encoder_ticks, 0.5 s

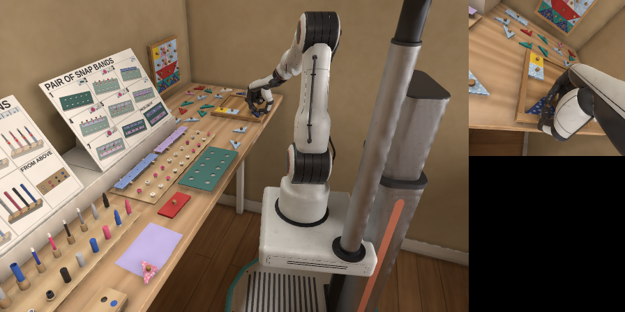R joints 85 11 111 36 48 -97, 237 -535 20, 4 -3 -100, 83 -56 5, 0, tips 24 50 155, 26 79 157, 9 62 99, -14 58 88, -30 57 80. Torso joints 390. Base. Camera 179 801 640, 10 -84 -54, -99 -12 0
3011,2171,3316,2460,2595,949,0,24,50,155,26,79,157,9,62,99,-14,58,88,-30,57,80,390,0,0,2048

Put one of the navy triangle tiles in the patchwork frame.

3011,2173,3317,2462,2593,947,5,24,45,155,25,83,157,9,62,99,-14,58,88,-30,57,80,390,0,0,2048
